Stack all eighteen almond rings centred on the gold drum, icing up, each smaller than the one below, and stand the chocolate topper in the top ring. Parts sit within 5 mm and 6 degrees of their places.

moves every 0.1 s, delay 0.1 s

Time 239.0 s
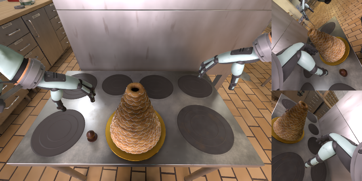C546 R562562320501600500423501564076t513495605i518583606m504584606e614573274 L459571303501600501412501452066t513500604i518421605m503421605e396581276 E500533

L493548497500496501500e512549469
L495548498500496501500e519548467
L495547498500497501500e525546465
L497545498e530541465
L498541498e528533467
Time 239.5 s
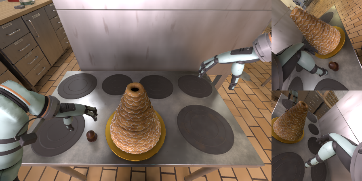C546 R562562320501600500423501564076t513495605i518583606m504584606e614573274 L455598302500600501415501447066t513500604i518421605m503421605e403608257 E500533

L499531498e517520475
L500521499e512512484
L499510500e508506493
L500501499500499500500e503502499
L500498499e501500502
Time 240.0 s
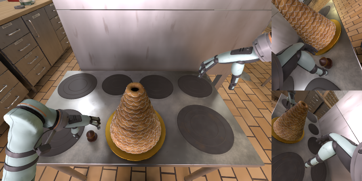C546 R562562320501600500423501564076t513495605i518583606m504584606e613573274 L455612302500600500415500447066t513500604i518421605m503421605e413619245 E500533

L500498499500500500500e501500502
hold
hold
L499507499t500496500i500503500m500503500
L499515500t500491500i500508500m500509500
L499517500t500487500i500512500m500512500
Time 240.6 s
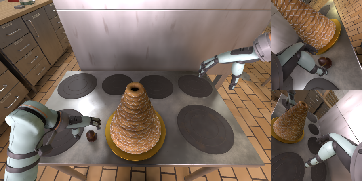C546 R562561320501600500423501564076t513495605i518583606m504584606e614573274 L455614302500600500416500446063t513498604i518423605m503423605e414620243 E500533

L500517499t500488500i500512500m500512500e521510487
L500512499t500489500i500512500m500512500e518508490
L500507499t500490500i500512500m500512500
Lt500491500i500512500m500512500
Lt500490500i500512500m500512500
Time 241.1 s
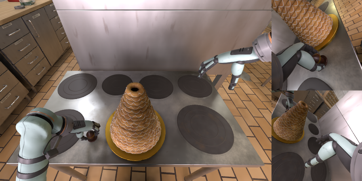C546 R562562320501600500423501564076t513495605i518583606m504584606e613573274 L455622302500600500416500446027t513481605i518442606m503442605e422624237 E500533

Lt500490500i500506500m500505500
Lt500498500i500502500m500502500
Lt500497498i499504498m500501499
Lt501493497i499507497m500503498
hold
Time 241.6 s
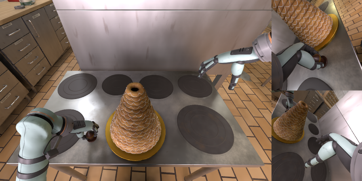C546 R562562320501600500423501564076t513495605i518583606m504584606e613573274 L455622302500600500416500446017t513478605i518448606m503448606e422624237 E500533

Lt501491498i500506498m500503499
hold
hold
hold
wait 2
L499497499
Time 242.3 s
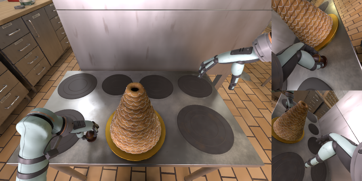C546 R562562320501600500423501564076t513495605i518583606m504584606e613573274 L455622302500600500416500446016t513477604i518448605m503449605e422624237 E500533

L499490499
L500481499
L501470499500501499500e477486523
L502460500500502499500e470478531
L503454501500502500500e466469538
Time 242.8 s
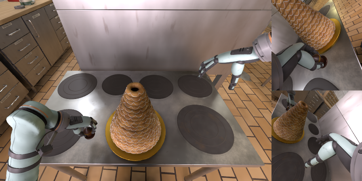C546 R562561320501600500423501564076t513495605i518583606m504584606e613573274 L455611302500600500415501447016t513477604i518448605m503449605e415620243 E500533

L505451500500503500500e469462541
L507450500500503499500e475459541
L508449501500503499500e481456539
L509450502500504499500e487454537
L509450502500504499500e492454533
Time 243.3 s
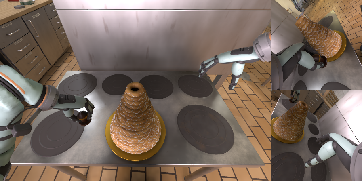C546 R562561320501600500423501564076t513495605i518583606m504584606e614573274 L459584303500600501412500452016t513477604i518448605m503449605e399598265 E500533

L509450501500504499500e496454530
L510451501500504500500e501454527
L515453503500503500500e508456527
L522456504500503499500e516461526
L531465506500504499500e526470527
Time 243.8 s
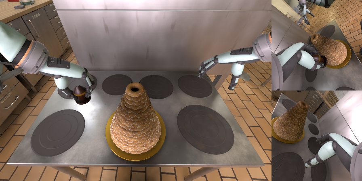C546 R562562320501600500423501564076t513495605i518583606m504584606e614573274 L466558305500600500409500458016t513477604i518448605m503449605e397571282 E500533

L539475509501504499500e535479526
L544487511501503499500e541490523
L547495511501503500500e544498520
L546499510501503499500e544502516
L541501509501502499500e541505511
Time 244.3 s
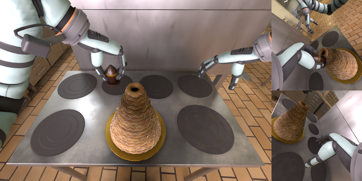C546 R562562320501600500423501564076t513495605i518583606m504584606e613573274 L489549311500600500407500464016t513477604i518448605m503449605e416559295 E500533

L529505506
L517507503
L507505501
hold
hold
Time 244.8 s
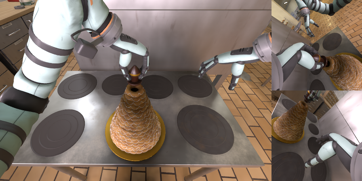C546 R562562320501600500423501564076t513495605i518583606m504584606e613573274 L500552314500600500406500465016t513477604i518448605m503449605e429561299 E500533

hold
L500504498
L500509499
L500508499
L499506499
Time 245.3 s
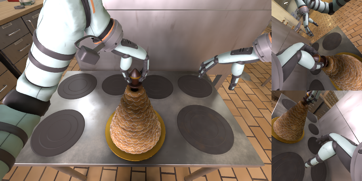C546 R562562320501600500423501564076t513495605i518583606m504584606e613573274 L501555314500600501406501465016t513477604i518448605m503449605e429563298 E500533

L499505499
L499505499
L499505498e503510498
L499504498
L499502499
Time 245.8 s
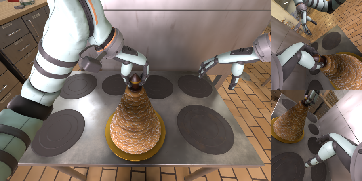C546 R562562320501600500423501564076t513495605i518583606m504584606e613573274 L501558314501600501406501465016t513477604i518448605m503449605e430567297 E500533

hold
hold
R499490499 L499499499t500496499i499503499m500502499
R499480499 Lt500501500i500501500m500501500
R499472499 L499498499i500499500m500499500
